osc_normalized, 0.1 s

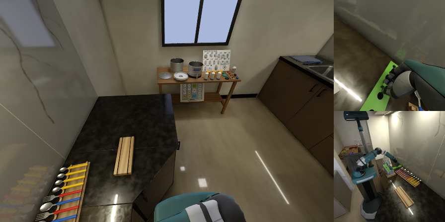R -116 671 29, -15 -13 -98, 1 99 -14, 4, tips 15 36 125, 24 56 125, 6 56 125. Base. Camera 22 165 820, 72 -7 -69, -10 -100 0

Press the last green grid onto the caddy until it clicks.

[0.000, 0.001, 0.011, 0.000, 0.000, 0.000, 1.00, -0.001, 0.009, -0.012, 0.000, -0.003, -0.009, -0.002, -0.003, -0.007, 0.000, 0.000, 0.000]
